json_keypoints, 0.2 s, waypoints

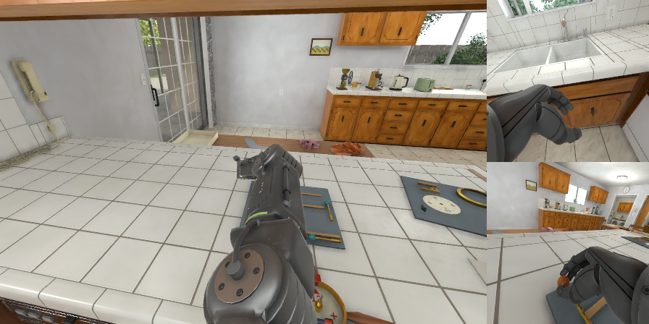R 156 -904 56, 24 -52 -82, -77 -62 17, 15, tips 13 24 104, 20 51 105, 5 52 106, -9 33 50, -17 32 46. L 602 181 115, 6 -48 -88, -95 -30 10, 32, tips 13 -17 105, 20 -61 105, 5 -62 105, -8 -34 55, -18 -33 50. Base. Head -80 29. Camera 70 -92 574, 16 -86 -48, -98 -18 0
{"right": {"points": [127.3, -841.2, 154.2, 169.3, -893.3, 53.0, 142.1, -915.0, 59.1], "thumb": [12.7, 23.7, 104.2], "index": [20.3, 51.3, 105.1], "middle": [5.2, 51.9, 105.7], "ring": [-8.5, 33.3, 49.7], "little": [-17.2, 31.9, 45.6]}, "left": {"points": [595.0, 238.4, 220.5, 576.8, 173.1, 118.1, 626.4, 188.5, 112.7], "thumb": [12.8, -16.9, 104.7], "index": [20.2, -61.4, 105.2], "middle": [5.5, -61.8, 105.2], "ring": [-8.4, -33.8, 55.0], "little": [-18.3, -32.6, 49.7]}, "base": [0.0, 0.0, 0.000], "head": [-1.388, 0.500]}

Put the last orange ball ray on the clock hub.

{"right": {"points": [126.3, -840.8, 201.8, 163.1, -897.5, 102.1, 147.3, -910.2, 105.6], "thumb": [13.9, 35.6, 100.6], "index": [19.0, 45.1, 103.4], "middle": [5.0, 46.1, 102.8], "ring": [-8.8, 33.5, 49.1], "little": [-16.5, 31.8, 45.9]}, "left": {"points": [594.5, 239.0, 220.6, 576.4, 173.6, 118.3, 625.8, 188.9, 113.0], "thumb": [12.1, -16.1, 104.8], "index": [20.1, -61.0, 105.1], "middle": [5.5, -62.0, 105.2], "ring": [-8.4, -33.8, 55.1], "little": [-18.1, -32.6, 49.7]}, "base": [0.1, 0.0, 0.000]}
